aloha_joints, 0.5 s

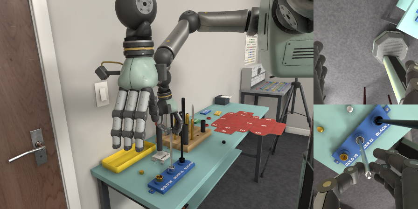R joints 98 1 -124 89 -60 14 -32, 467 0 185, -11 -6 -99, -86 -50 12, 4, tips 0 -10 145, 23 21 147, 0 11 146, -23 21 147. L joints 145 73 -142 121 -85 12 -138, 407 420 367, 0 0 -100, 0 -100 0, 126, tips 0 76 145, 23 -74 147, 0 -74 147, -23 -74 147. Torso joints 935. Base. Camera 241 795 524, 32 -91 -26, -95 -32 -4
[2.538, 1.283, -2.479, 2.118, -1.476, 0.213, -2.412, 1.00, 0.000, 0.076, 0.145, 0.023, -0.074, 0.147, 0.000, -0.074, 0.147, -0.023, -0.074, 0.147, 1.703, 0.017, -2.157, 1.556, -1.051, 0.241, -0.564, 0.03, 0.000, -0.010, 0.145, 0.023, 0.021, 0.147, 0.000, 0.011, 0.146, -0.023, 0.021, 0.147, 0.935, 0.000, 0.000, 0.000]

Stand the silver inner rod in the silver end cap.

[2.537, 1.282, -2.479, 2.118, -1.476, 0.213, -2.412, 1.00, 0.000, 0.076, 0.145, 0.023, -0.074, 0.147, 0.000, -0.074, 0.147, -0.023, -0.074, 0.147, 1.699, 0.014, -2.158, 1.550, -1.050, 0.240, -0.566, 0.00, 0.000, -0.012, 0.145, 0.023, 0.021, 0.146, 0.000, -0.001, 0.141, -0.023, 0.021, 0.146, 0.935, 0.000, 0.000, 0.000]
